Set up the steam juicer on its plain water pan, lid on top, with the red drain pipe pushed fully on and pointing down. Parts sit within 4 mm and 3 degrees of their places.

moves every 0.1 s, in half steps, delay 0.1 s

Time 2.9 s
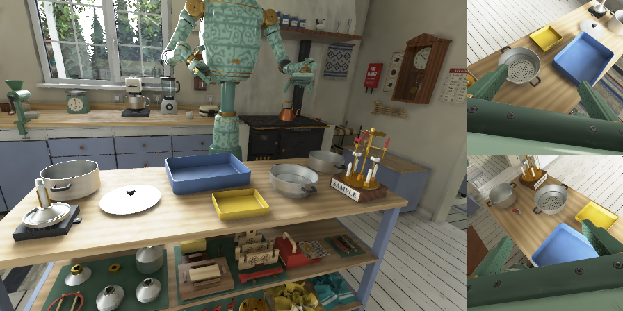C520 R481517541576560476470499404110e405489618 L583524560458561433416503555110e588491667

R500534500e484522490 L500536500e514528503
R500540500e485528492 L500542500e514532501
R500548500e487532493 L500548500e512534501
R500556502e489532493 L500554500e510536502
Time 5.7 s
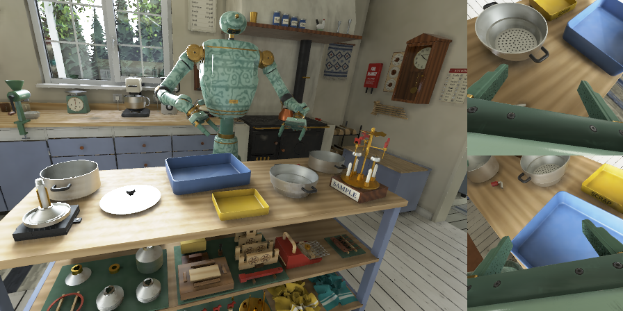C520 R481580541576561476470499405110e394541611 L583587560458562433416503555110e598547668

R500542500e491534494 L500542500e510536500
R500542502e491534494 L500542500e510536500
R500544502e491534494 L500544500e510536500
R500544500e492534492 L500544502e510536500
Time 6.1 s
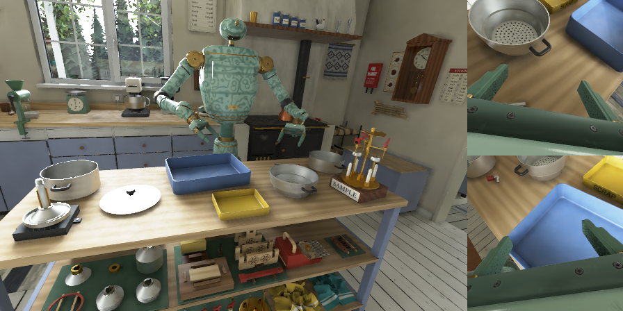C520 R481589541576561476470499405110e393549610 L583596560458562433416503555110e600555668

R500542500e490532491 L500542502e512534501
R500534500e488528491 L500536500e516532500
R500526500e488524489 L500526500e516526500
R500518500e490512491 L500518500e514516501
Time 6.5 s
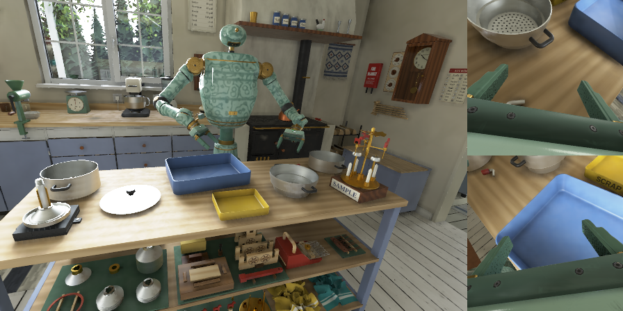C520 R481597541576561476470499405110e391557608 L583604560458562433416503555110e602563669

R500512500e493502494 L500512502e510504500
R500506502e497496497
hold
L500504500
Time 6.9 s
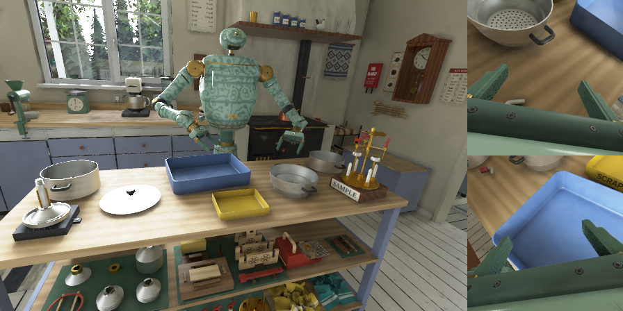C520 R481599541576560476470499405110e390558607 L583606560458562433416503555110e604565669

hold
hold
L500502500 B500499500
B501495500
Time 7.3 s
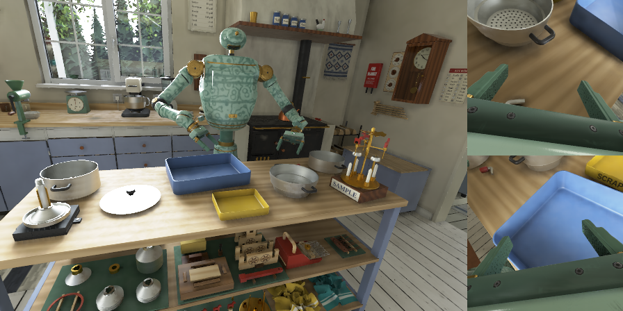C520 R481599541576561476470499405110e390558607 L583607560458562433416503555110e604565669

B502490499
B504484498
B505478497
B506473497
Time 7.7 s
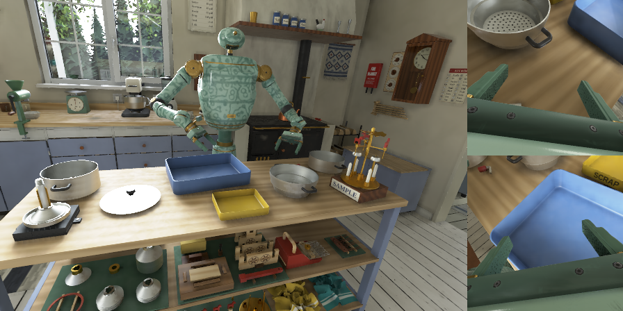C520 R477599539576561475470499405110e386558605 L580606558458561433416503555110e600565666

B507468497
B508462497
B509457496
B511453495
